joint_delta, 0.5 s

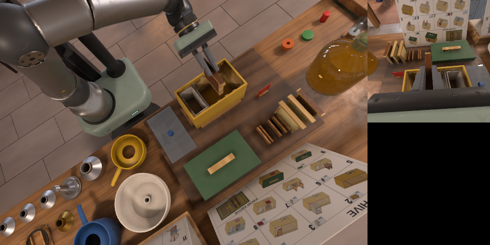R joints -24 24 68 116 98 -83 125, 301 417 231, 84 1 -55, 0 -100 -1, 13. Torso joints 389. Base. Camera 568 255 768, -32 1 -95, 53 83 -16

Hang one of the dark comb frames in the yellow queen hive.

R471550472532454491561487 B500500500
